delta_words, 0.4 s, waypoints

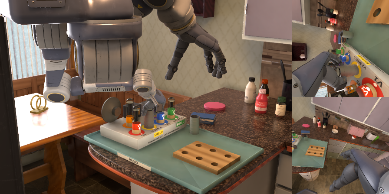R 107 190 807, -10 96 25, 91 -2 42, 96, tips 15 -12 123, 21 106 124, 4 106 125, -13 107 122, -28 104 102. L 16 481 1341, -34 80 49, -80 2 -59, 33, tips 14 -21 125, 24 -68 126, 6 -68 126, -10 -43 56, -22 -42 51. Base. Camera 603, 0 30 95, 100 0 0

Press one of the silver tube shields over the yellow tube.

R near 2t500500500 L left 1 down 23 near 3 tipaway 0 close 15t506458484i498521492m500521491r500500500l500500500 B500500500
